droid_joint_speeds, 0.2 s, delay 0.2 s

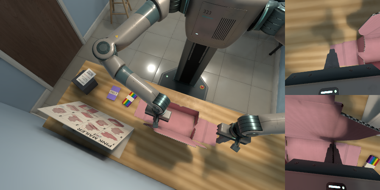R joints 84 31 -102 104 75 -76 77, 595 -123 880, 9 -1 -100, -2 -100 1, 2. L joints 103 41 -125 113 81 -59 73, 582 230 910, 13 -1 -99, -1 -100 0, 0. Torso joints 753. Base. Camera 794 -88 1753, -35 -18 -92, -37 93 -5

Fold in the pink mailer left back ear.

[-0.06, -0.01, -0.15, 0.31, -0.68, -0.12, 0.51, 1.00, -0.01, -0.02, -0.01, -0.03, 0.04, -0.02, -0.03, 1.00, 0.002, 0.000, 0.000, 0.00]
